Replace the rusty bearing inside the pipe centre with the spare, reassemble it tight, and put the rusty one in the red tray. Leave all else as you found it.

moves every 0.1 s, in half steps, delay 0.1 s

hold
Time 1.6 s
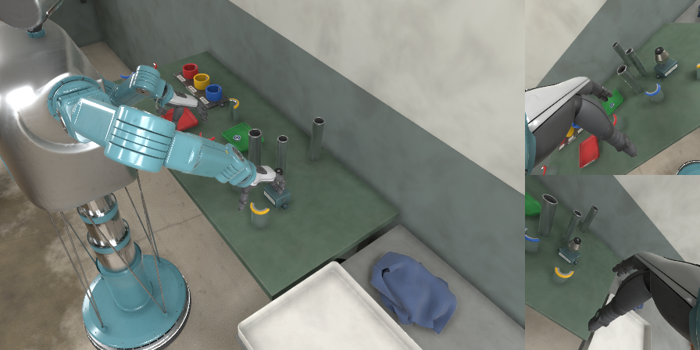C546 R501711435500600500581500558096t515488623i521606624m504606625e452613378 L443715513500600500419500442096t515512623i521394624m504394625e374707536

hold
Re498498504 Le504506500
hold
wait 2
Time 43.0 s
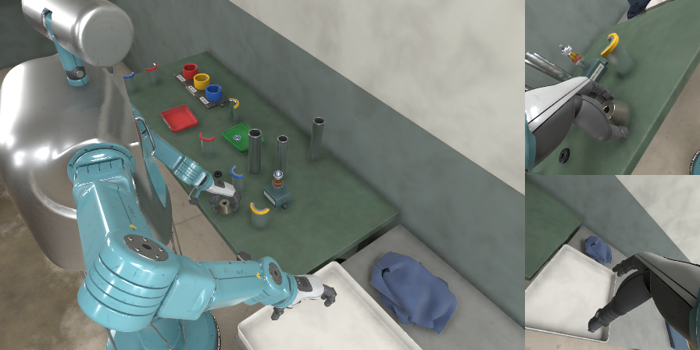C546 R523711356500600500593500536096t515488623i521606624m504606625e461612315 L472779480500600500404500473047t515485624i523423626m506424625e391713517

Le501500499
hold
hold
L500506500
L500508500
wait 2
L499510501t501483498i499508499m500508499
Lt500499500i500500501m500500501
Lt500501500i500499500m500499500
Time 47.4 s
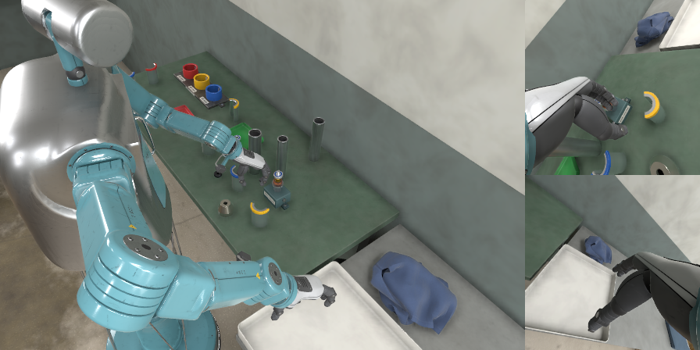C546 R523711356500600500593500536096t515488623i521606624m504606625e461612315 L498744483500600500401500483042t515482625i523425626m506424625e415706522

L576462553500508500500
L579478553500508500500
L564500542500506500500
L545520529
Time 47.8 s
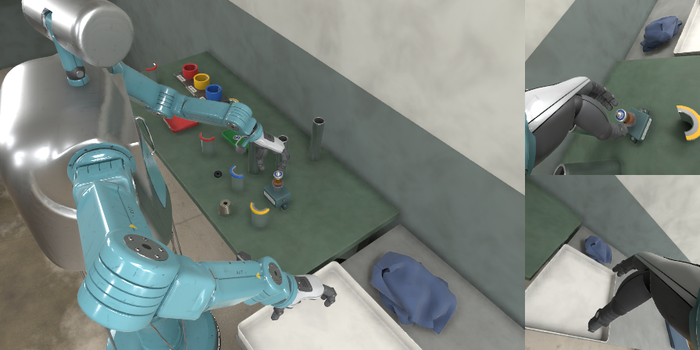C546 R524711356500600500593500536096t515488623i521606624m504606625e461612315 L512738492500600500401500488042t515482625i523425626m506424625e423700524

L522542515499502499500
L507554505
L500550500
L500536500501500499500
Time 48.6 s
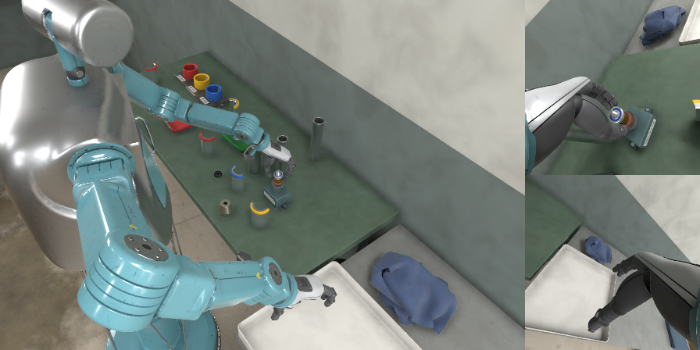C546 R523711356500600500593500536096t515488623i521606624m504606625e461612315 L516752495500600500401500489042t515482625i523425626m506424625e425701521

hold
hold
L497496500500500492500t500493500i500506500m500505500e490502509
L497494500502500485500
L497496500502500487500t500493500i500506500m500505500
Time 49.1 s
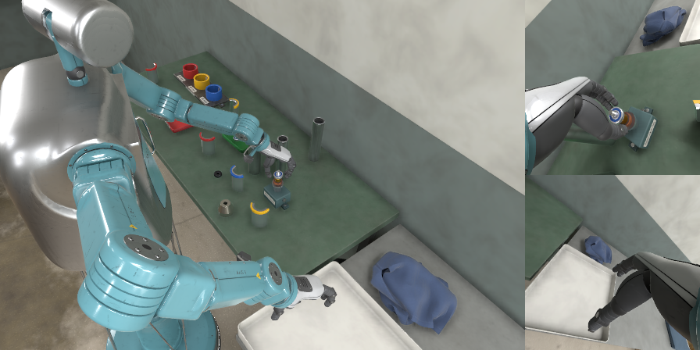C546 R524711356500600500593500536096t515488623i521606624m504606625e461612315 L517751495503600500401503489040t515481625i523426626m506425625e424701521

Lt500495500i500506500m500505500
Lt500495500i500506500m500505500
Lt500495500i500506500m500505500
Lt500500499i500501500m500505500
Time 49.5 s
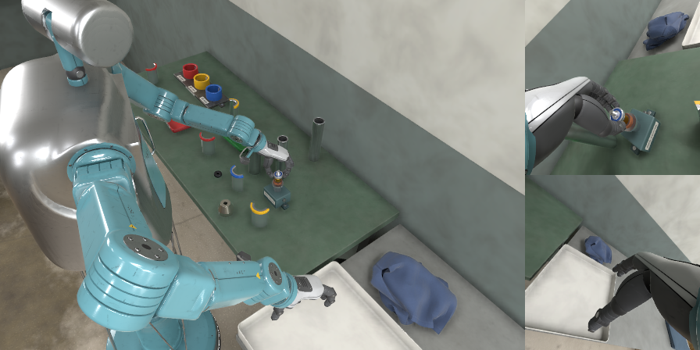C546 R523711356500600500593500536096t515488623i521606624m504606625e461612315 L516751495508600501401508489026t515474625i524433626m506432626e422702522

Lt500500499i500500499m500506499
Lt501485496i499509497m500506497
L500498500499500501500t503472491i498516495m499510495
L500488500498500510500t503470490i498516496m499511495
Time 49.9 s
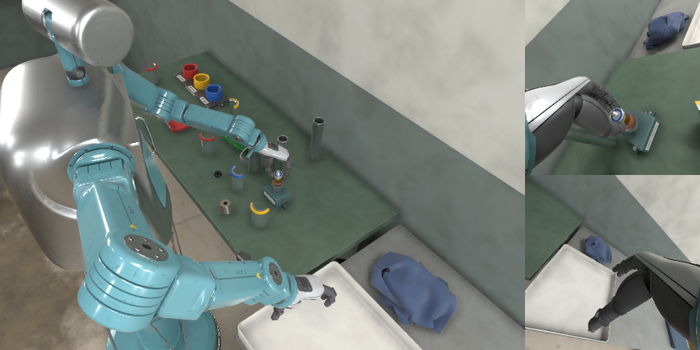C546 R524711356500600500593500536096t515488623i521606624m504606625e461612315 L517751495508600501401508489024t515474624i524434625m506435626e422702522

L501476501498500515500t503474491i498514496
L503466500499500511500t503472490i497517495m500513495
L503462500t503469487i497519493m500514493
L500466500t503467486m500515493
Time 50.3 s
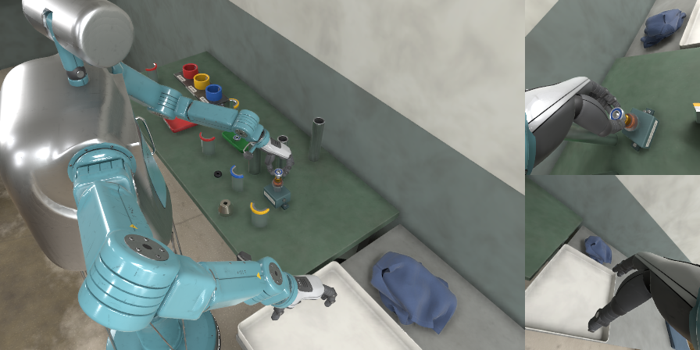C546 R524711356500600500593500536096t515488623i521606624m504606625e461612315 L516746495500600500401500489021t515471624i524435626m506435625e426699523

L500470497t503466486i497519493
L507480478i496519493
L515488454
L518502427
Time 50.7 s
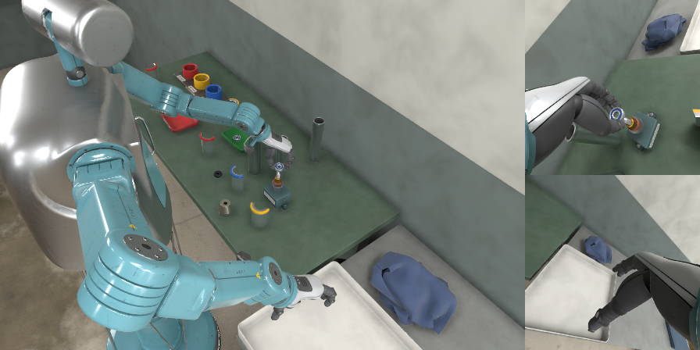C546 R523711357500600500593500536096t515488623i521606624m504606625e461612315 L518741492500600500401500489020t515471624i525436626m506435625e429698521

L516518410
L508530401
L498536402e516510437
L487542404
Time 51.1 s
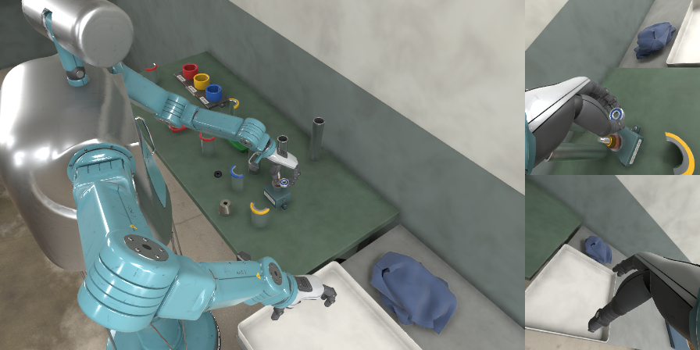C546 R524711356500600500593500536096t515488623i521606624m504606625e461612315 L520745473500600500401500489021t515471624i525436626m506435625e434700507

L478550410
L469556415e494512452
L465562422e502502469
L464570436e510496478
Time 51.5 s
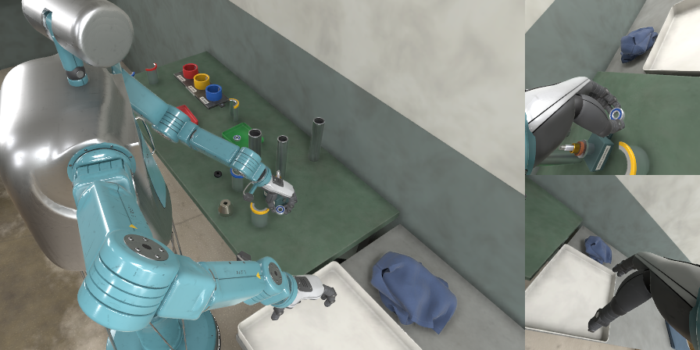C546 R523711356500600500593500536096t515488623i521606624m504606625e461612315 L516754456500600500401500489021t515471624i525436626m506435625e433702498

L466574447t505466485e511494479
L475568466e511494479
L488558484e510494481
L496542496e508494485
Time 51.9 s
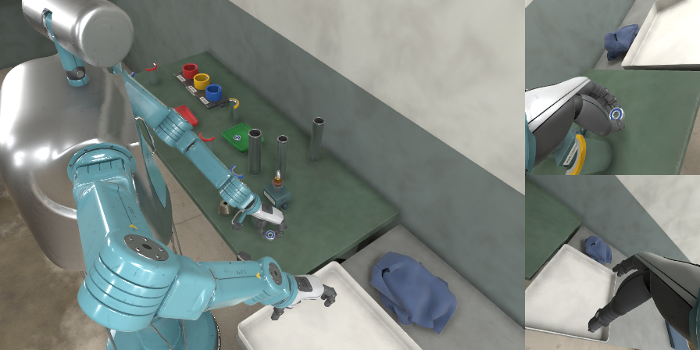C546 R523711356500600500593500536096t515488623i521606624m504606625e461612315 L509769444500600500401500489020t515471624i525436626m506435625e435701493

L497530500e506494489
L499524501
L500524500
L500518500
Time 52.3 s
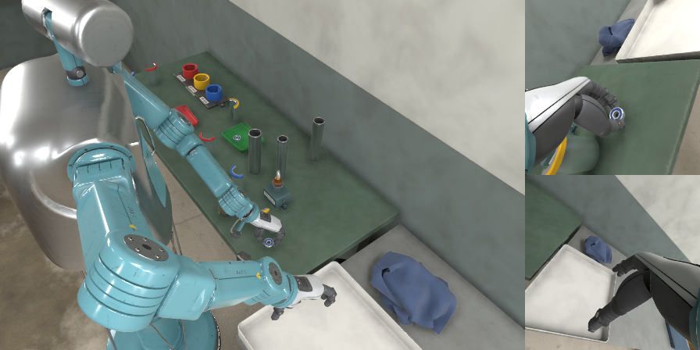C546 R524711357500600500593500536096t515488623i521606624m504606625e461612315 L509777444500600500401500489020t515471624i525436626m506435625e437700490

L500510500
hold
L500504500
hold
hold
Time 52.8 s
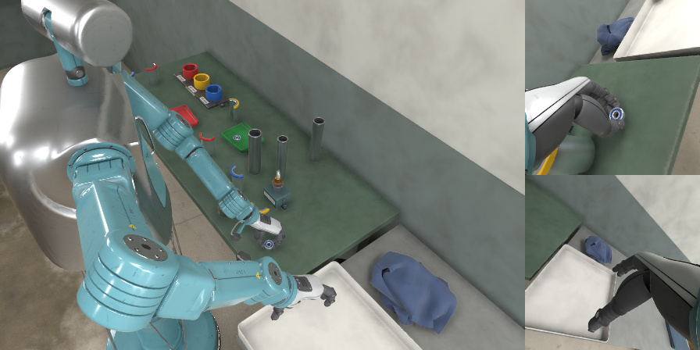C546 R523711356500600500593500536096t515488623i521606624m504606625e461612315 L509779444500600500401500489020t515471624i525436626m506435625e436700488

L500508500
L499510501
hold
L499510501
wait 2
L499510501501498501500t502482495i498510497m500508497
L499508501501496501500t501500500i500501500m500501500
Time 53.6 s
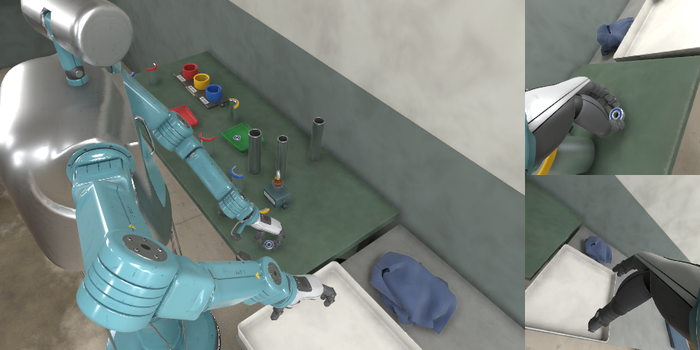C546 R523711357500600500593500536096t515488623i521606624m504606625e461613315 L509779444500600500401500490021t515471624i525436625m506435625e436700488

Lt500501500i500499500m500499500
L496504501500502500500t500501500i500498500m500498500
L496488501t501501500i500497500m500498500
L498466504t500502500i500497500m500498500
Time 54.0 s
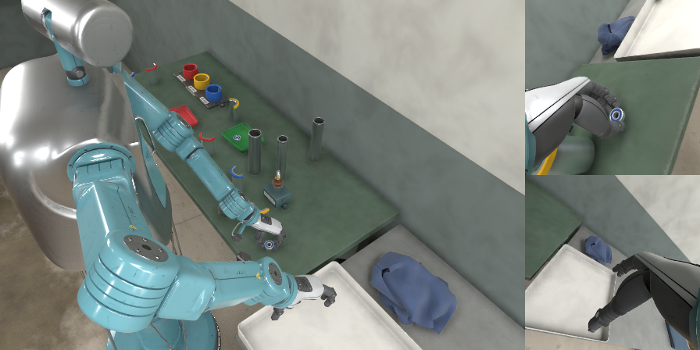C546 R523711356500600500593500536096t515488623i521606624m504606625e461613315 L509779444500600500401500489025t514473624i525434626m506433625e436700488

L508438509t501507500i499493500m500493500e513488542
L516424521t500506500i499495500e527472554
L526422538t500503500m500497500e531464558
L534426553e525466558
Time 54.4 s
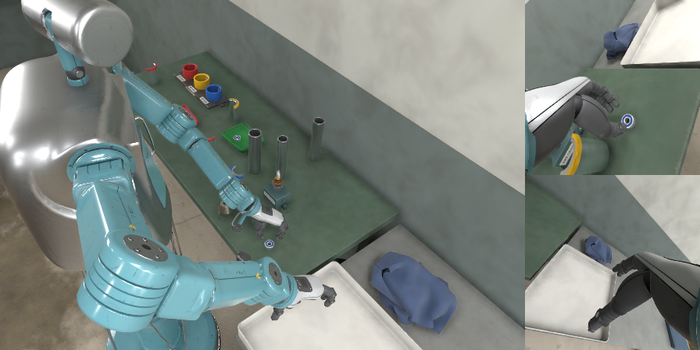C546 R523711356500600500593500536096t515488623i521606624m504606625e461612315 L510768446501600500401501489036t515479624i524428626m506427625e439698496

L533434564
L533440573
L528446580
L522450585
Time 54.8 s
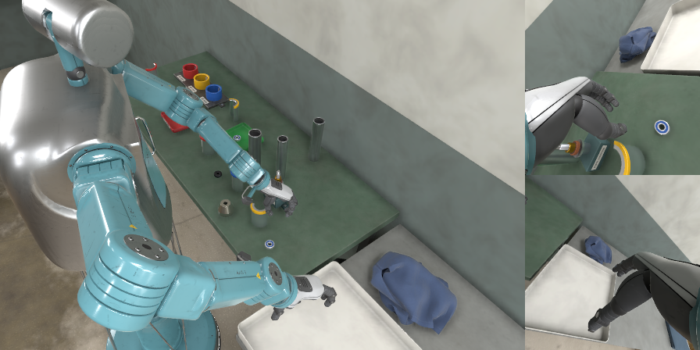C546 R523711356500600500593500536096t515488623i521606624m504606625e461612315 L517753459500600500401500489036t515479624i524428626m506428625e443691509

L513458590
L505464592
L493470592
L484478590
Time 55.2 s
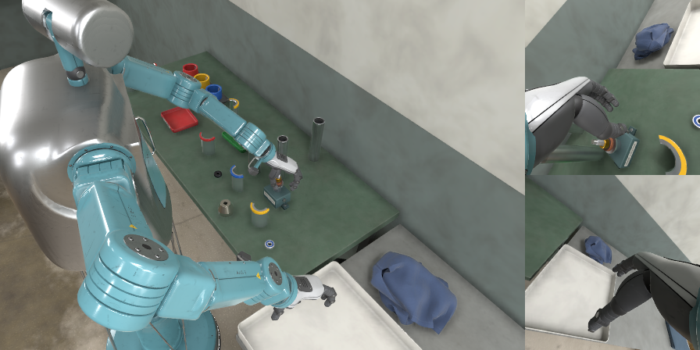C546 R524711356500600500593500536096t515488623i521606624m504606625e461612315 L520744478500600500401500489036t515479624i524428626m506428625e440686523

L482492575
L484508554
L490542528
L498566510
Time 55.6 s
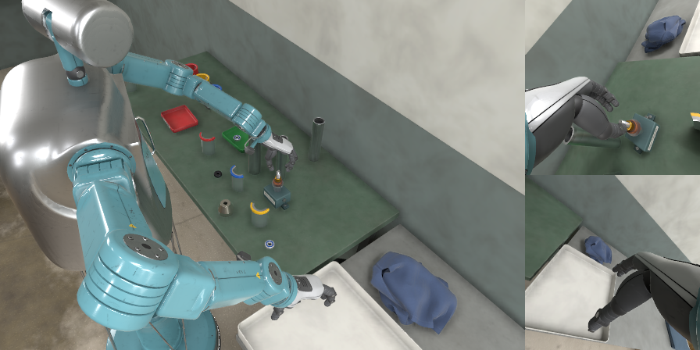C546 R523711357500600500593500536096t515488623i521606624m504606625e461612315 L517742494500600500401500489036t515479624i524428626m506428625e433684534

L500560500
L500538500
L500522500
L500512500
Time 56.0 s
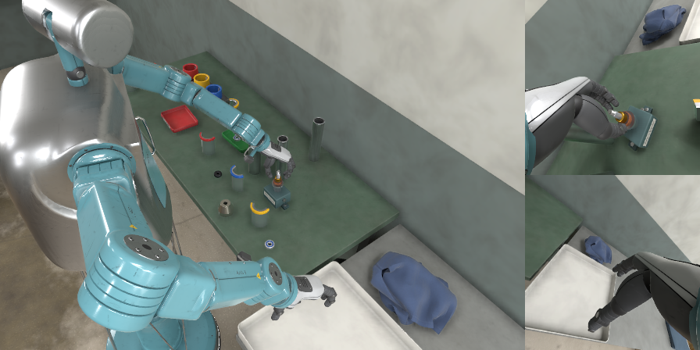C546 R524711356500600500593500536096t515488623i521606624m504606625e461612315 L517753495500600500401500489036t515479624i524428626m506428625e432688531

L500506500
hold
hold
hold
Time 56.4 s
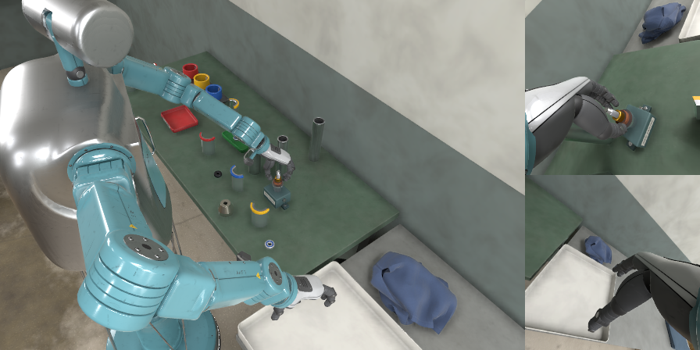C546 R523711356500600500593500536096t515488623i521606624m504606625e461612315 L516755495500600500401500489036t515479624i524428626m506428625e431689530

L500500500t500494500i500506500m500505500
L500502500
Lt500494500i500506500m500505500
Lt500495500i500506500m500505500
Lt500496500i500506500m500505500
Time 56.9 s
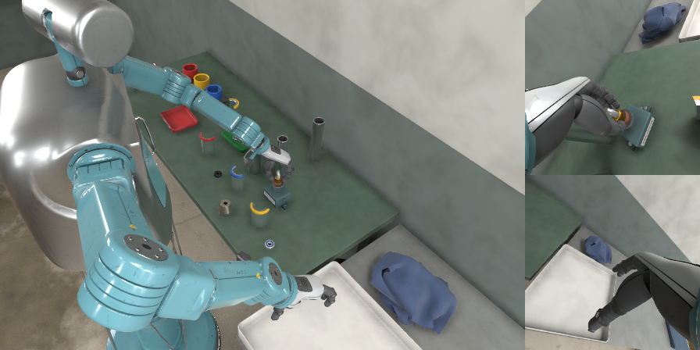C546 R523711356500600500593500536096t515488623i521606624m504606625e461612315 L516755495500600500401500489025t515473624i524434626m506433625e431689530

Lt500496500i500506500m500505500
Lt500496500i500507500m500505500
Lt500501500i500502500m500505500
Lt500501500i499501499m500505500
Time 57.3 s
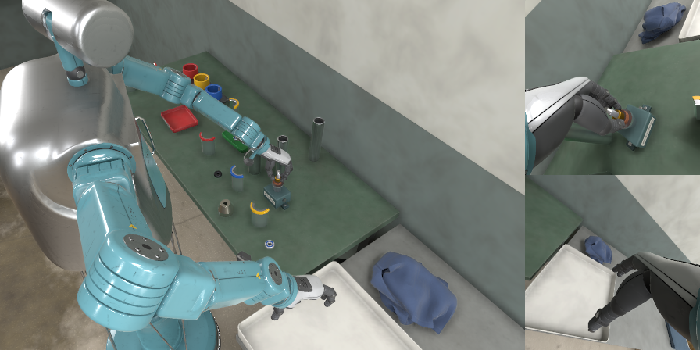C546 R523711356500600500593500536096t515488623i521606624m504606625e461612315 L517755495500600500401500489016t515470625i525440627m506439626e431689530

L500498500t500497499i499505498m500501499
L500484500t501491498i499507498m500502498
L499466499t501488497i499509498m500504498
L500456500m500504498e505478517
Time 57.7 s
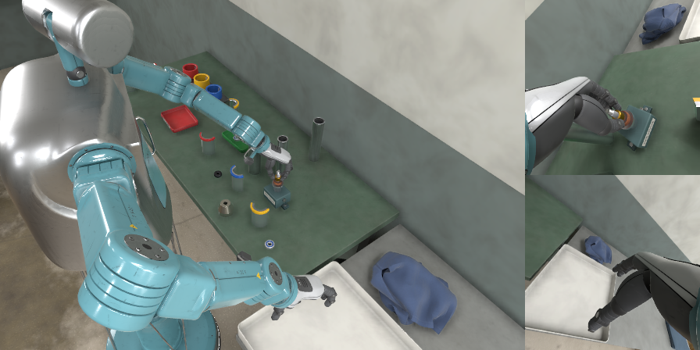C546 R524711356500600500593500536096t515488623i521606624m504606625e461612315 L517751495500600500401500489013t515469624i525441626m506441625e431688532

L500456500
L500458500
L497458500
L482456495500492500500
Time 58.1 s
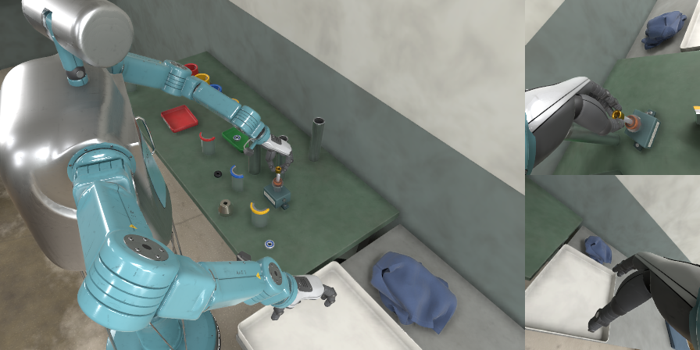C546 R524711356500600500593500536096t515488623i521606624m504606625e461612315 L516743495500600500401500489013t515469624i525441626m506441625e432685534

L461460489500484500500
L433474485500476500500
L407488483501470501500t502488497i498508497m500504499e464518514
L394504490500466503500t502486496i498509497e455524513
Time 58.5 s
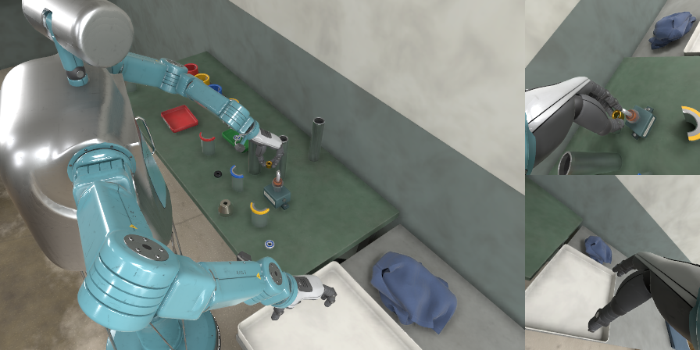C546 R523711356500600500593500536096t515488623i521606624m504606625e461612315 L503736492501600500404501473013t515469624i525441626m506441625e427686538

L393516497499466501500e448528511
L395530505500468500500t503486496e443530508
L397538514501468501500i497509497m500505498e440530508
L402548523501466501500e437526508
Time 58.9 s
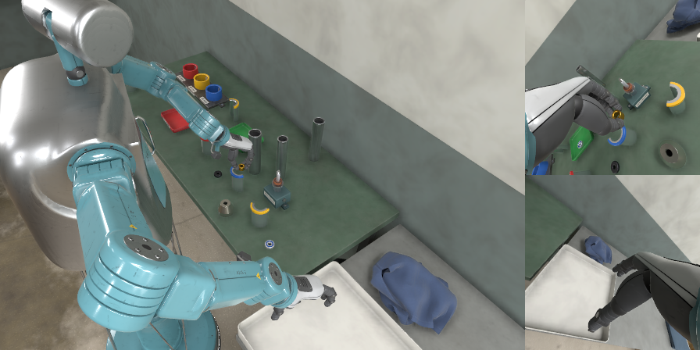C546 R523711356500600500593500536096t515488623i521606624m504606625e461612315 L483740493501600500412501453012t515469624i525441626m506441625e418691540

L411556529501466501500
L419564532501468501500t502488497m499503499
L429574534499468501500t502490497i498508497m499502499
L443584532499468501500
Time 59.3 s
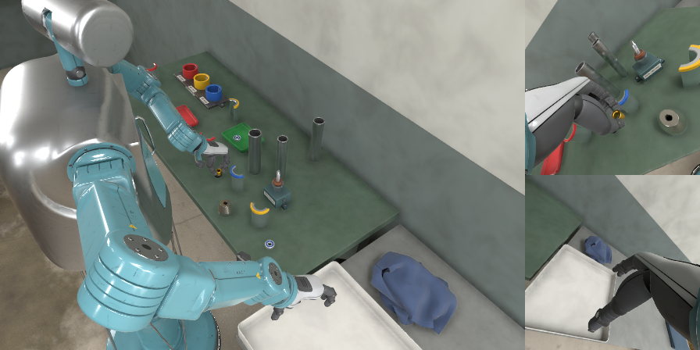C546 R523711356500600500593500536096t515488623i521606624m504606625e461612315 L465752499500600500426500433013t515469624i524441626m506441625e404696541

L456590526501468501500m500502499e468522483
L474580515501474501500t501489497e487524477
L488564508500480500500t501488497i498509497m500503499e494522476
L497544503t501487497i498510497e500516482
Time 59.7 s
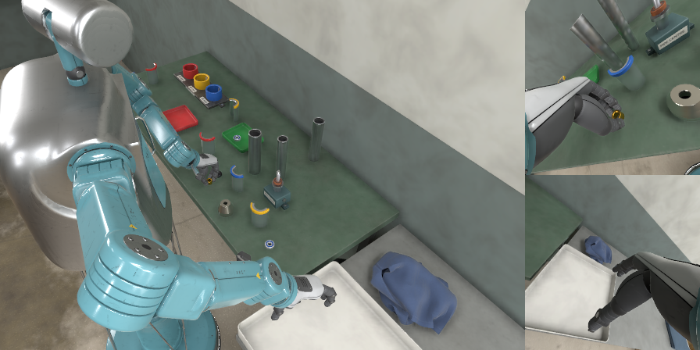C546 R523712356500600500593500536096t515488623i521606624m504606625e461612315 L456772504500600500443500418013t515469624i524441626m506441625e396702536

L499530501t502486496m500504498e501508489
L499526499500500500500e500506492
L500524500
L500518500i498511496
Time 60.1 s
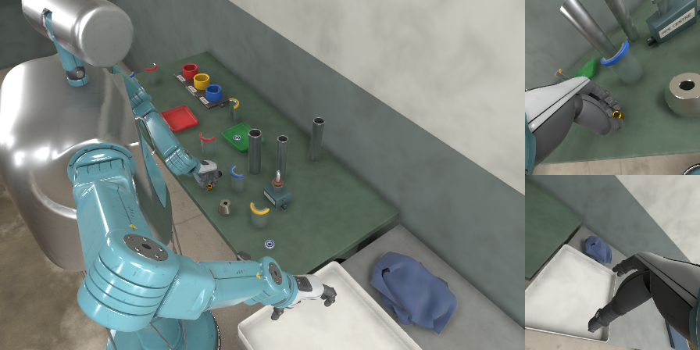C546 R523711357500600500593500536096t515488623i521606624m504606625e461612315 L456777504500600500444500417012t515469624i524441626m506441625e396703535

L500510500t502491498i499509497m500502500
hold
Lt502489497i498509497m500502499
Lt502487496m500503498
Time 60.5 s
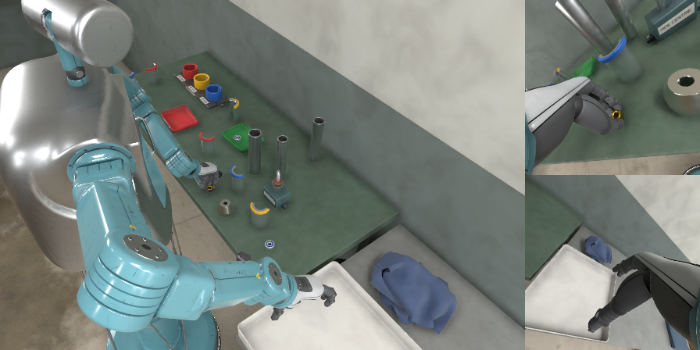C546 R523711356500600500593500536096t515488623i521606624m504606625e461612315 L456779504500600500444500417012t515469625i525442626m506441625e396703534

Lt502486496i497510497
hold
L500504500
L500506500
hold
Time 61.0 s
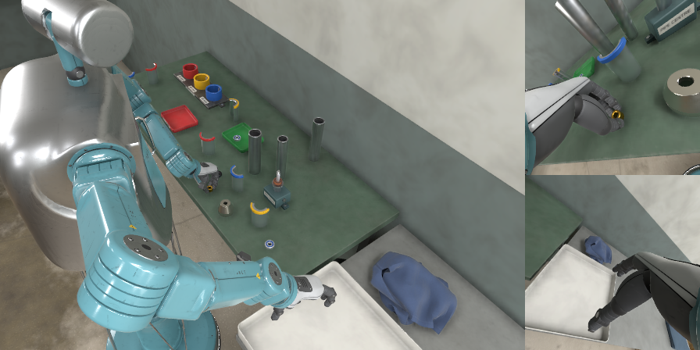C546 R523711356500600500593500536096t515488623i521606624m504606625e461612315 L456779504500600500444500417012t515469624i524441626m506441625e396704534

hold
L499506501500498500500t501493498i499505498m500502499
L499506501500496500500t501500500i500501500m500501500
Lt500501500i500499500m500499500
L499500499500502503500t500501500i500498500m500498500
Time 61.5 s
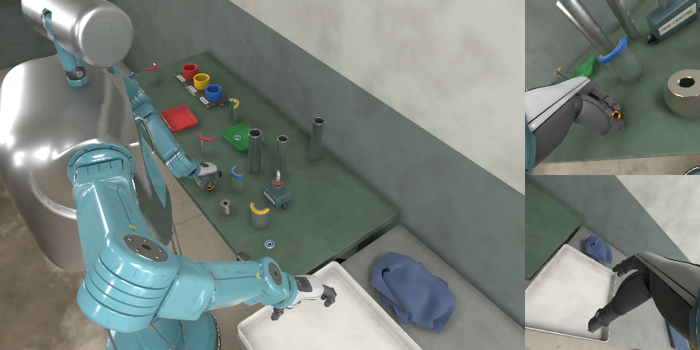C546 R523711356500600500593500536096t515488623i521606624m504606625e461612315 L456779504501600500445501416013t514470624i524442626m506441625e396704533

L499484499t500501500i500497500m500497500
L501462501500504500500t500502500i500497500m500497500
L504434502500512500500t501508499i499489499m500491500
L507416499500522500500t501512500i499485500m500486501e503466540
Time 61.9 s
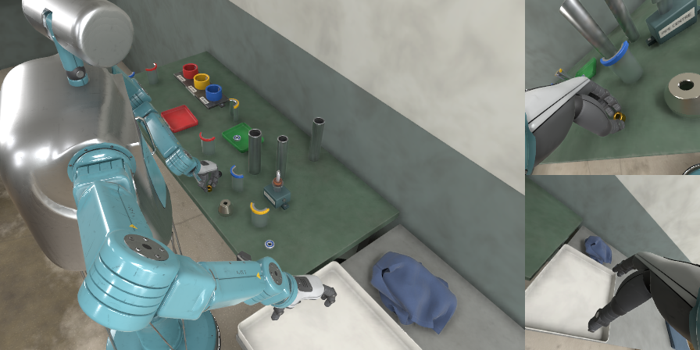C546 R524711357500600500593500536096t515488623i521606624m504606625e461612315 L456775504500600500444500417018t514472625i524439626m506438625e396703535

L519406497500528500500t501509500e512460543
L533404495500530500500i500493500e521460538
L550408493500532500500m501497500
L563418492500532500500
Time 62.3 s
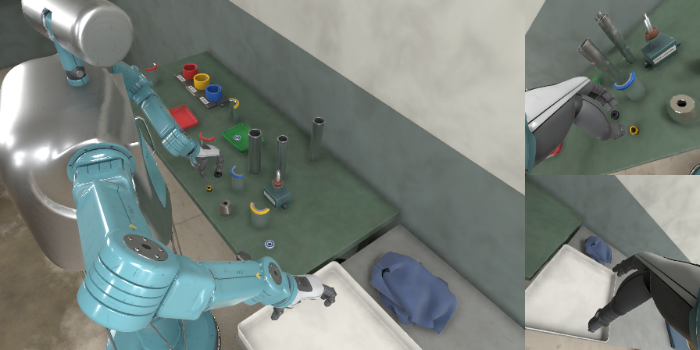C546 R523711357500600500593500536096t515488623i521606624m504606625e461612315 L462753503501600500427500431042t515482624i523424626m506425626e400693544

L576432489499532501500
L587444487499530501500
L597458486500530500500
L600470486500532500500e566476492
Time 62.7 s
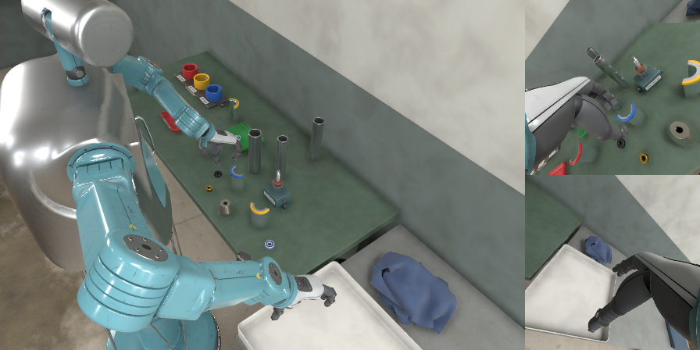C546 R523711356500600500593500536096t515488623i521606624m504606625e461612315 L476741501500600500415500448044t515482624i524424626m507424625e408689545

L603482486500532500500e564476488
L603492486500530500500e562482479
L603504483499530499500e558486472
L599514484500530497500
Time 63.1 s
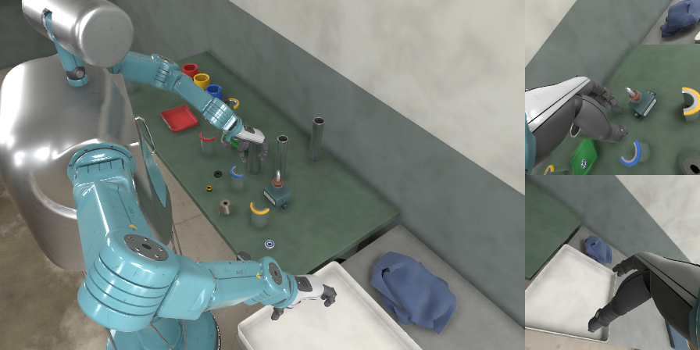C546 R523711357500600500593500536096t515488623i521606624m504606625e461612315 L498736498499600500405499469044t515482624i524424626m507424625e422685542

L581524489500526497500
L557534492499520499500
L530548497499512499500
L509558498
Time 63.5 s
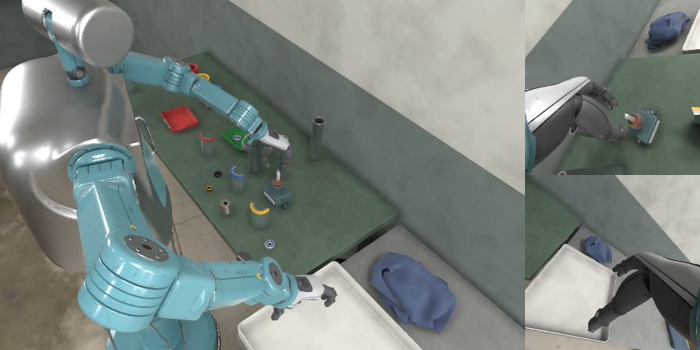C546 R524711356500600500593500536096t515488623i521606624m504606625e461612315 L515741495500600500401500488044t515482624i524424626m507424625e432683535

L499562499
L499560501
L499548501
L499534499
